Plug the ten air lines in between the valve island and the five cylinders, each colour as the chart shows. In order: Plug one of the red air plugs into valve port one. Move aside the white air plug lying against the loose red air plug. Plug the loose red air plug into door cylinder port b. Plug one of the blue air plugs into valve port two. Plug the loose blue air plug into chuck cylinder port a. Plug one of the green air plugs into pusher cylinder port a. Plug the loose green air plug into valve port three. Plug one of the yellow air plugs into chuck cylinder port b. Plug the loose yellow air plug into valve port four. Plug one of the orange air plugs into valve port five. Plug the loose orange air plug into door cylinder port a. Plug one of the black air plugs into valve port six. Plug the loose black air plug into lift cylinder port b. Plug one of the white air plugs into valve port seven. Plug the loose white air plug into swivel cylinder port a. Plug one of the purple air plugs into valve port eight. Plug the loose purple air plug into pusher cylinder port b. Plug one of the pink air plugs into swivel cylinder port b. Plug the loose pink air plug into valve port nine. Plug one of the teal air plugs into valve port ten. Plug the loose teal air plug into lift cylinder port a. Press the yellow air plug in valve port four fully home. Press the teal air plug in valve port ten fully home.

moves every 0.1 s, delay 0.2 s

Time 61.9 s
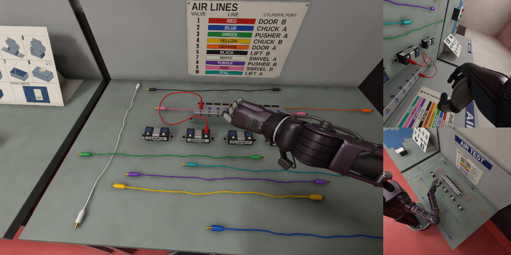C550 R531587334505541591401493509015t514520591i514559591m506536562r492534555l482533550e610568258 E500550

B490520420
B489520419
B490519423
B491518430
B492517435
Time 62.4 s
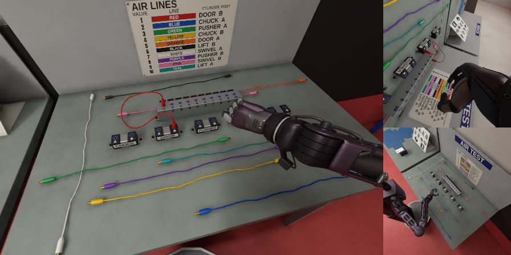C550 R531587334505541591401493509015t514520591i514559591m506536562r492534555l482533550e610568258 E500550

B492515443
B493512452
B495509463
B497507474
B498504486
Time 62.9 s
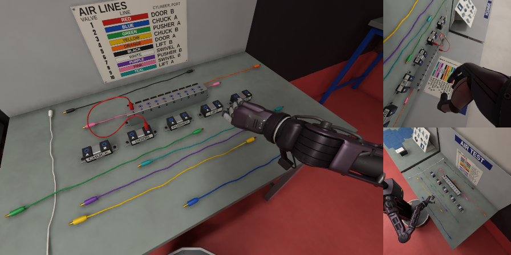C550 R532587334505541591401493509015t514520591i514559591m506536562r492534555l482533550e611568260 E500550

hold
hold
hold
R511503506498504501500
R524506512496508502500
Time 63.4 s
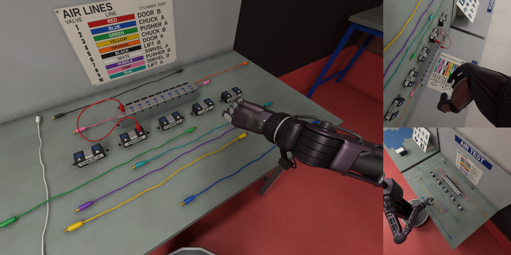C550 R531587334505541591401493509015t514520591i514559591m506536562r492534555l482533550e610568261 E500550

R538509518494512502500
R546510522493514503500
R551511525492515503500
R551512526492516503500
R552512526492516503500
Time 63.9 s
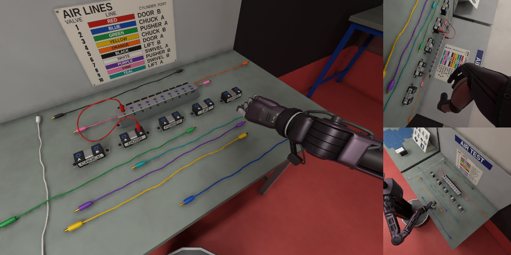C550 R548591342518549585404491526015t514520591i514559591m506536562r492534555l482533550e613565256 E500550

R551512526492516504500
R551512525492516503500
R550514524492516503500
R548518521493516502500
R545521517494516502500
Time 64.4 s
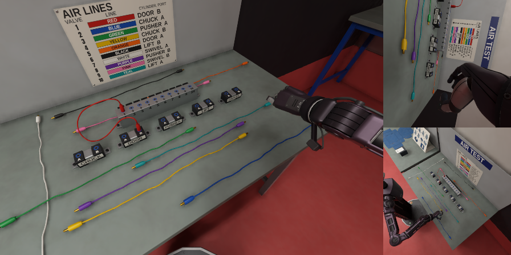C550 R572597353534561572414490549015t514520591i514559591m506536562r492534555l482533550e613564255 E500550

R541526513494516501500
R538529510495516501500
R536532507496516500500
R533533505496516499500
R532534504496515499500e493513511
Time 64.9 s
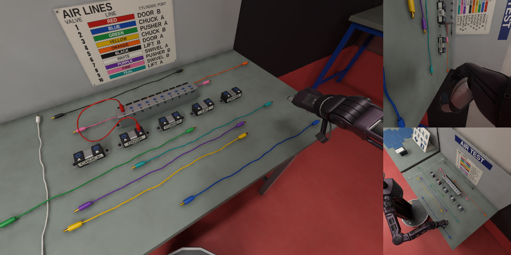C550 R597611361550570551432494574015t514520591i514559591m506536562r492534555l482533550e611568260 E500550

R531534504497514499500e493511510
R525527503498512500500
R517518501498508500500
R507508500499504499500
hold
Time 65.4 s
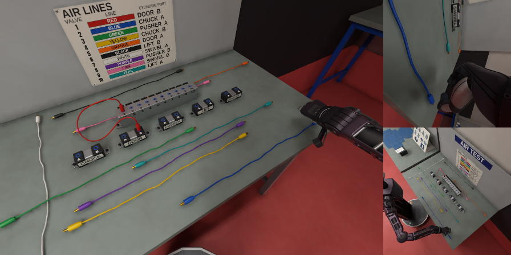C550 R612626362560572534451499587015t514520591i514559591m506536562r492534555l482533550e607574265 E500550

hold
R499499500500500500500
hold
hold
hold
